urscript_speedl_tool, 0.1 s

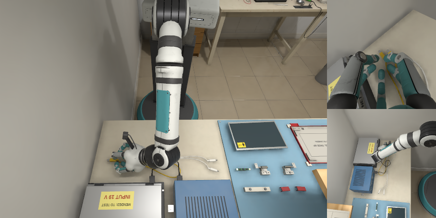R -175 664 206, -74 66 16, 66 75 -1, 30, tips 0 -23 146, 21 -7 147, 13 18 147, -14 19 146, -22 -7 147. Base. Camera 1525, 0 82 57, 100 0 0

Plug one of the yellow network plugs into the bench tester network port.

speedl(in_tool([0.012, -0.020, 0.076, 0.00, -0.25, 0.07]), a=5)
rq_move(194)
set_thumb([0.000, -0.010, 0.000])
set_index([0.012, -0.001, 0.000])
set_middle([0.010, 0.010, 0.000])
set_ring([-0.005, 0.010, 0.000])
set_little([-0.010, -0.005, 0.000])
set_base([0.000, 0.000, 0.00])
